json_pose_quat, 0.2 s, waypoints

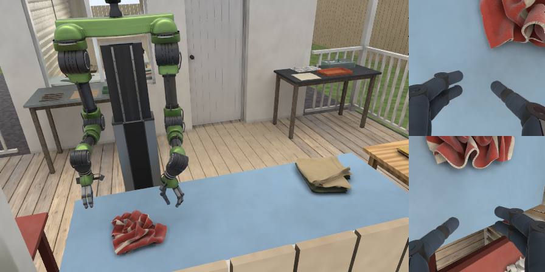R 376 -250 946, 50 0 -87, 87 0 50, 50, tips 0 -34 146, 12 33 147, -12 32 147. L 447 141 915, 19 4 -98, -62 -77 -16, 39, tips 0 29 146, 12 -28 147, -12 -28 147. Base. Camera 1599 47 1857, -87 20 -45, 24 97 -4
{"right": {"position": [0.376, -0.250, 0.946], "rotation": [0.181, 0.682, 0.685, 0.182], "gripper": 0.050, "thumb": [0.000, -0.034, 0.146], "index": [0.012, 0.033, 0.147], "middle": [-0.012, 0.032, 0.147]}, "left": {"position": [0.447, 0.141, 0.915], "rotation": [0.053, -0.937, 0.334, -0.083], "gripper": 0.039, "thumb": [0.000, 0.029, 0.146], "index": [0.012, -0.028, 0.147], "middle": [-0.012, -0.028, 0.147]}, "base": [0.000, 0.000, 0.000]}

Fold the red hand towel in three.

{"left": {"position": [0.464, 0.113, 0.903], "rotation": [0.035, -0.961, 0.270, -0.055], "gripper": 0.036, "thumb": [0.000, 0.027, 0.146], "index": [0.012, -0.027, 0.147], "middle": [-0.012, -0.027, 0.147]}}
